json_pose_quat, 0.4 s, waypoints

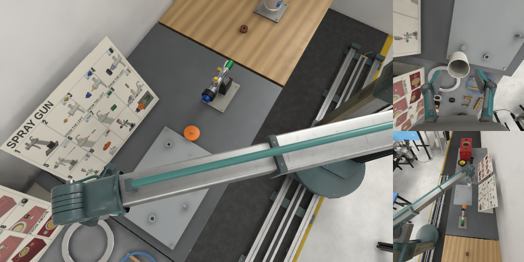R 765 -753 133, 0 0 -100, -24 97 0, 69. Base. Camera 653 -533 856, -27 -16 -95, -51 86 0
{"arm": {"position": [0.765, -0.753, 0.133], "rotation": [0.000, 0.118, -0.993, 0.000], "gripper": 0.069}, "base": [0.000, 0.000, 0.000]}

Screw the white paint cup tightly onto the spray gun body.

{"arm": {"position": [0.764, -0.754, 0.110]}}
